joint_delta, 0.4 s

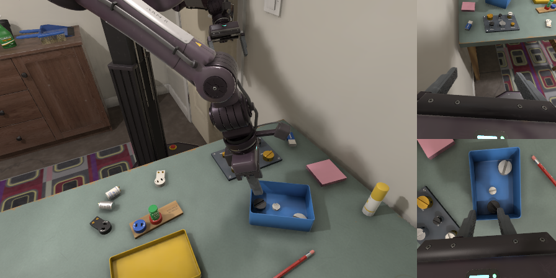R joints 84 77 -118 84 -36 2 -88, 497 -497 76, 31 4 -95, 12 -99 -1, 40. L joints -25 33 -18 137 -44 -39 -155, 327 12 175, 38 -65 -66, -88 -47 -4, 110. Torso joints 808. Camera 512 -910 548, -23 73 -64, 96 26 -5

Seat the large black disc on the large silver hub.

R498491502462495525487500 L499500500501501500500500
